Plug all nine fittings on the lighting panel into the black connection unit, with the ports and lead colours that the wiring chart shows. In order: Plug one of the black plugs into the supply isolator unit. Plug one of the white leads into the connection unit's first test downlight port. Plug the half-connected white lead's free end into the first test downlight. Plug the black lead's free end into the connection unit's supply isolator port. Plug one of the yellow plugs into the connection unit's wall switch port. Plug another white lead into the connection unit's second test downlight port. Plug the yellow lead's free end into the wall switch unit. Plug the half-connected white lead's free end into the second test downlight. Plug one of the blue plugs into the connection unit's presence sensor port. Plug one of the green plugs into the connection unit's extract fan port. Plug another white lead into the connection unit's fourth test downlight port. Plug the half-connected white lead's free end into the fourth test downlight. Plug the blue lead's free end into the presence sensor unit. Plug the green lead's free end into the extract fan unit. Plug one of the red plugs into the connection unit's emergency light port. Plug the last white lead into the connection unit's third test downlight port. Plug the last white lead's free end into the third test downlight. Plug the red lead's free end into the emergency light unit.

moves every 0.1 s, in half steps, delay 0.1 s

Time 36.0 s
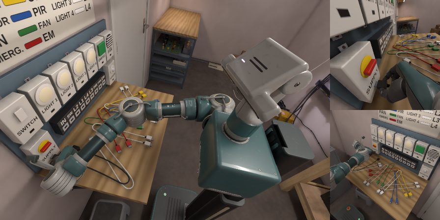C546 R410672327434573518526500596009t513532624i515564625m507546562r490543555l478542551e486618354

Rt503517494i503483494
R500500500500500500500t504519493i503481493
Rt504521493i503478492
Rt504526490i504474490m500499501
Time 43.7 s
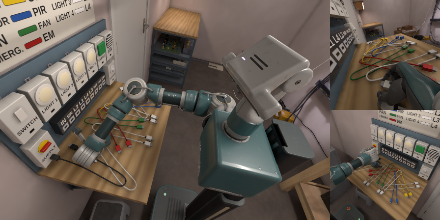C546 R438683365450571550571499571022t516521625i515572625m506544574r490540566l478539559e487610375

R513500484
R508500491t498499500
hold
R503500499
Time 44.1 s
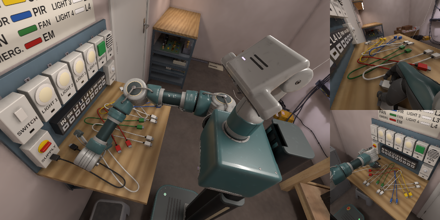C546 R440683363450571550571499571022t516521625i515572625m506544574r490540566l478539559e487610375

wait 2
R504500495499500502500t497500499
R507500494497500501500
R508498491497502503500
R508498491496502505500t497500500
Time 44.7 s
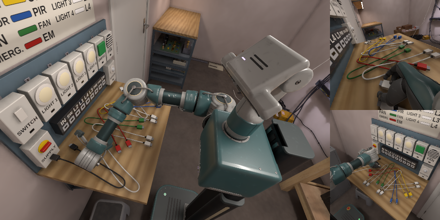C546 R441683362450571549571501571022t515521624i515572625m506544574r490540566l478539559e487610375

R509500489496502505500
R508500491497502503500
R510498491497502503500
R510498491496502505500
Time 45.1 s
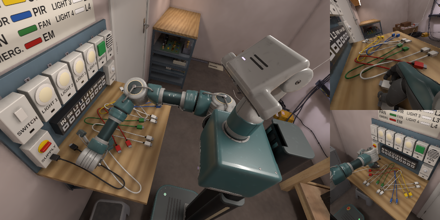C546 R442683360449571548572505569022t514521624i515572625m506544574r490540566l478539559e487610376

R508498491498502506500
R508498492498502504500t500500501
hold
Rt501500500
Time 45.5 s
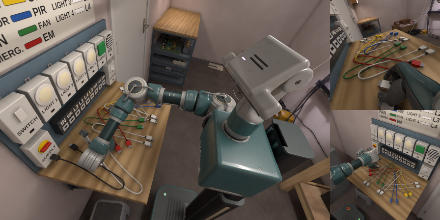C546 R444683359447571547573508568022t513521624i515572625m506544574r490540566l478539559e487610377

R501500498
Rt501500500
Rt501500500
R502498496
